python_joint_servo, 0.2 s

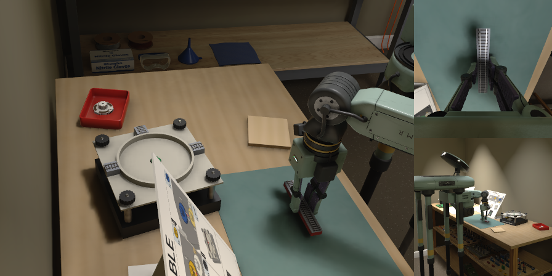R joints -97 104 72 141 67 90 43, 489 110 44, 0 0 -100, -100 -1 0, 21. Torso joints 579. Base. Camera 880 662 703, -24 -74 -63, -96 25 7
arm.servo_j([-1.695, 1.822, 1.256, 2.463, 1.171, 1.565, 0.758])
arm.gripper.move(0.021)
torso.move(0.579)
base.move(0.000, 0.000, 0.000)

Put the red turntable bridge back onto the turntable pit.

arm.servo_j([-1.639, 1.867, 1.200, 2.390, 1.101, 1.595, 0.736])
arm.gripper.move(0.000)
